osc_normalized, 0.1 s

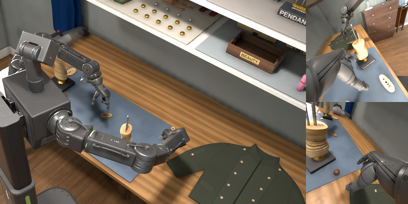R 539 -299 174, -19 15 -97, 62 78 0, 45, tips 13 0 105, 13 78 106, 6 36 62, -8 34 55, -18 33 50. L 395 40 228, -31 -16 -94, -46 89 0, 50, tips 12 3 105, 13 -82 105, 5 -36 62, -8 -34 56, -18 -33 50. Base. Camera -374 -1066 1596, 52 50 -70, 76 -64 11

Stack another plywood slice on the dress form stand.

[-0.001, 0.002, 0.001, 0.000, 0.000, 0.000, -0.09, 0.000, 0.000, 0.000, 0.000, 0.000, 0.000, 0.000, 0.000, 0.000, 0.000, 0.000, 0.000, 0.000, 0.000, 0.000, -0.061, 0.135, -0.005, 0.005, -0.015, -0.048, -0.23, 0.000, 0.000, 0.000, 0.000, 0.000, 0.000, 0.000, 0.000, 0.000, 0.000, 0.000, 0.000, 0.000, 0.000, 0.000, 0.000, 0.000, 0.000]
